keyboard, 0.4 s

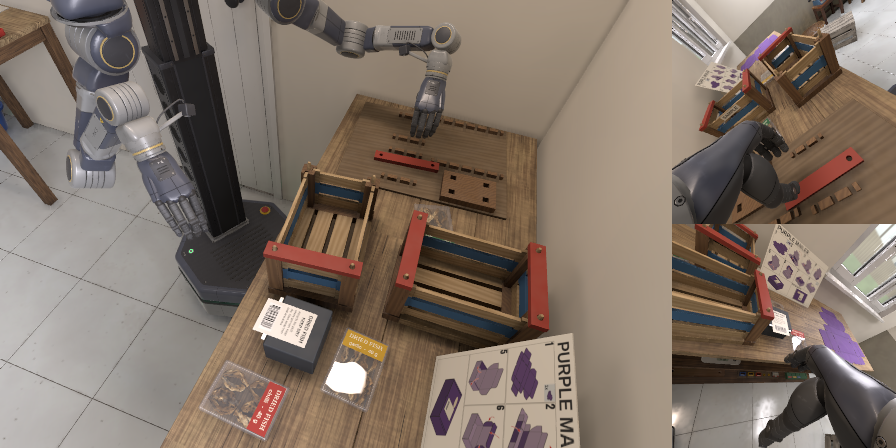R -274 632 519, 0 100 0, 65 0 -76, 96, tips 15 -12 123, 21 106 124, 4 106 125, -13 107 122, -28 104 102. L 278 670 901, 0 100 0, 28 0 96, 45, tips 14 -17 124, 21 -77 125, 4 -77 125, -13 -78 121, -28 -80 109. Base. Camera 826, 5 78 62, 100 -6 0

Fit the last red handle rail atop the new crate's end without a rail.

L> d1 f59 w1
